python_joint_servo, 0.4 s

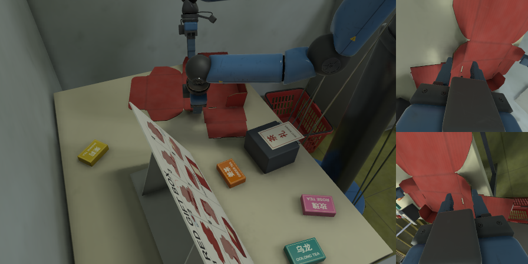R joints 13 23 55 23 -87 -22, 535 -230 864, -4 42 -91, 10 -90 -42, 46. L joints -7 11 72 26 -78 9, 501 67 862, 5 -43 -90, 10 -90 43, 46. Torso joints 825. Base. Camera 468 855 1537, 3 -70 -72, -100 -4 0
right.servo_j([0.227, 0.403, 0.954, 0.409, -1.514, -0.388])
right.gripper.move(0.046)
left.servo_j([-0.128, 0.190, 1.254, 0.446, -1.353, 0.165])
left.gripper.move(0.046)
torso.move(0.825)
base.move(0.000, 0.000, 0.000)

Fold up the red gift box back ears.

right.servo_j([0.133, 0.367, 1.020, 0.449, -1.523, -0.295])
right.gripper.move(0.055)
left.servo_j([-0.239, 0.245, 1.201, 0.455, -1.309, 0.258])
left.gripper.move(0.044)
torso.move(0.823)
